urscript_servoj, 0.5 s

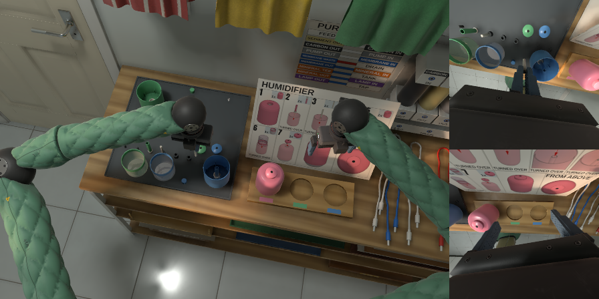R joints 141 73 -120 116 -70 101 -139, 600 -461 214, 0 0 -100, 0 -100 0, 104. L joints 101 23 -79 106 -76 101 -109, 654 -67 181, -1 0 -100, -26 -97 0, 6. Torso joints 454. Base. Camera 147 -117 1330, 39 -3 -92, -8 -100 0
servoj([2.4655, 1.2828, -2.0955, 2.0324, -1.2195, 1.7645, -2.4203]) # right
rq_move(13) # right
servoj([1.7592, 0.3999, -1.3797, 1.8529, -1.3282, 1.7699, -1.9089]) # left
rq_move(241) # left
set_torso([0.454])
set_base([0.000, 0.000, 0.0000])

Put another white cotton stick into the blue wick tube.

servoj([2.4664, 1.2794, -2.0944, 2.0322, -1.2174, 1.7651, -2.4179]) # right
servoj([1.7832, 0.2988, -1.3785, 1.8545, -1.3019, 1.7474, -1.8034]) # left
rq_move(255) # left
set_torso([0.453])
set_base([0.000, 0.000, 0.0006])
